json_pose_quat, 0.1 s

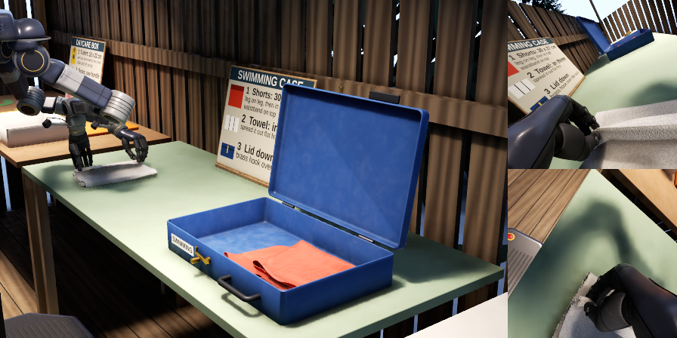R 291 30 49, 0 -43 -90, 21 88 -43, 1, tips 17 44 121, 20 60 125, 4 59 125, -12 55 122, -28 56 109. L 509 11 50, 0 -44 -90, -37 84 -41, 0, tips 18 -47 121, 21 -62 126, 3 -56 124, -13 -53 122, -27 -54 109. Base. Camera -515 -2232 716, 55 79 -28, 82 -58 -1
{"right": {"position": [0.291, 0.030, 0.049], "rotation": [0.021, 0.103, 0.970, -0.221], "gripper": 0.001, "thumb": [0.017, 0.044, 0.121], "index": [0.020, 0.060, 0.125], "middle": [0.004, 0.059, 0.125], "ring": [-0.012, 0.055, 0.122], "little": [-0.028, 0.056, 0.109]}, "left": {"position": [0.509, 0.011, 0.050], "rotation": [0.044, 0.182, -0.957, 0.220], "gripper": 0.000, "thumb": [0.018, -0.047, 0.121], "index": [0.021, -0.062, 0.126], "middle": [0.003, -0.056, 0.124], "ring": [-0.013, -0.053, 0.122], "little": [-0.027, -0.054, 0.109]}, "base": [0.000, 0.000, 0.000]}

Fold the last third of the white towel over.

{"right": {"position": [0.291, 0.032, 0.041], "rotation": [0.022, 0.103, 0.969, -0.222], "gripper": 0.000, "thumb": [0.019, 0.063, 0.112], "index": [0.020, 0.044, 0.119], "middle": [0.004, 0.052, 0.122], "ring": [-0.012, 0.054, 0.122]}, "left": {"position": [0.509, 0.012, 0.041], "rotation": [0.044, 0.183, -0.957, 0.220], "thumb": [0.018, -0.063, 0.113], "index": [0.020, -0.044, 0.120], "middle": [0.004, -0.051, 0.122], "little": [-0.027, -0.055, 0.109]}}
